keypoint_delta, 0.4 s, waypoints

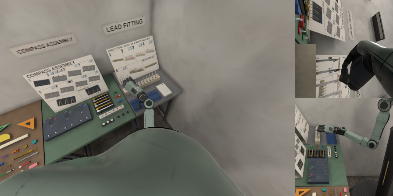R -134 612 575, -15 22 97, -82 -58 0, 0, tips 21 50 129, 25 62 130, 9 53 81, -14 50 72. Base. Head 14 56. Camera 1532, 0 83 56, 100 0 0

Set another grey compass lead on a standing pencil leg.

R500489501504515497496510498t501503498i501497499m500500498r500501499 B500500500
